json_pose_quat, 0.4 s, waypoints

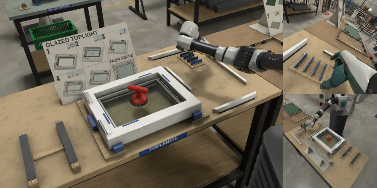R 290 -774 948, 10 -17 -98, -87 -50 0, 58, tips 15 -3 125, 15 97 125, 6 43 75, -10 40 66, -21 39 60. Base. Camera 472 520 1697, 8 -79 -61, -100 -6 -6
{"arm": {"position": [0.290, -0.774, 0.948], "rotation": [0.048, 0.861, -0.498, 0.087], "gripper": 0.058, "thumb": [0.015, -0.003, 0.125], "index": [0.015, 0.097, 0.125], "middle": [0.006, 0.043, 0.075], "ring": [-0.010, 0.040, 0.066], "little": [-0.021, 0.039, 0.060]}, "base": [0.000, 0.000, 0.000]}

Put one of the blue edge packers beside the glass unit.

{"arm": {"position": [0.289, -0.777, 0.944], "rotation": [0.047, 0.861, -0.499, 0.086], "thumb": [0.015, -0.004, 0.125], "ring": [-0.010, 0.040, 0.065], "little": [-0.021, 0.040, 0.059]}}
